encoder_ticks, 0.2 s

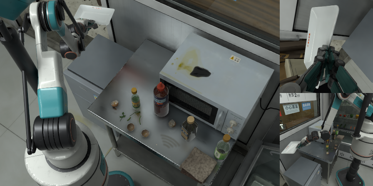R joints -84 63 159 -21 41 -62, 180 791 1084, 32 72 -62, -25 -56 -79, 3. Torso joints 406. Camera 305 -543 2498, 4 51 -86, 98 -19 -7
1096,2768,3857,1806,2516,1339,3,406

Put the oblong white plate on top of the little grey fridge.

1096,2759,3853,1804,2515,1340,0,386
